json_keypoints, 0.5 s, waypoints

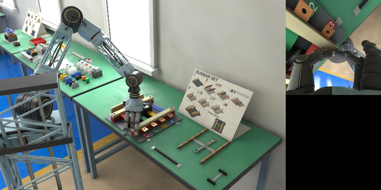R 100 -498 71, -19 9 -98, -89 40 21, 7, tips 0 -16 158, 30 95 176, 0 14 161, -30 101 174. Base. Camera -1273 -256 1066, 85 -18 -49, -23 -97 -4
{"arm": {"points": [122.7, -509.3, 188.3, 112.0, -503.6, 68.2, 87.7, -492.8, 73.9], "thumb": [0.0, -16.1, 157.9], "index": [30.3, 95.0, 176.1], "middle": [0.0, 14.4, 160.8], "ring": [-30.3, 101.4, 174.0]}, "base": [0.0, 0.0, 0.000]}

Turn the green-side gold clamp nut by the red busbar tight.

{"arm": {"points": [121.7, -485.7, 189.3, 114.0, -488.9, 68.4, 85.7, -506.0, 75.4], "thumb": [0.0, -19.6, 157.9], "index": [30.3, 110.9, 167.1], "middle": [0.0, 17.7, 160.8], "ring": [-30.3, 114.0, 165.5]}, "base": [-0.1, 0.0, 0.000]}
